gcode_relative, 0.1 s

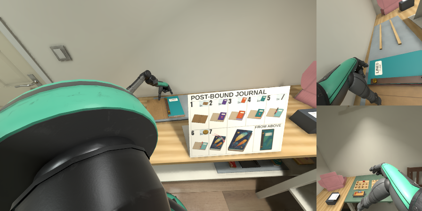R 380 -427 568, 67 43 -60, 67 -71 24, 96, tips 15 -12 123, 21 106 124, 4 106 125, -13 107 122, -28 104 102. L 451 615 61, 7 -15 -99, -99 6 -8, 69, tips 15 11 123, 16 -102 125, 6 -44 74, -10 -40 66, -22 -39 59. Base. Head 58 38. Camera 88 73 533, 36 67 -65, 84 -53 -8

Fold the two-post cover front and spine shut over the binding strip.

T2 G91 G1 X-4.5 Y-0.4 Z-0.2 A0.3 B-1.4 C-0.5 S63.1
T2 M100 (thumb) -0.4 -8.5 1.2
T2 M100 (index) -0.4 7.0 0.9
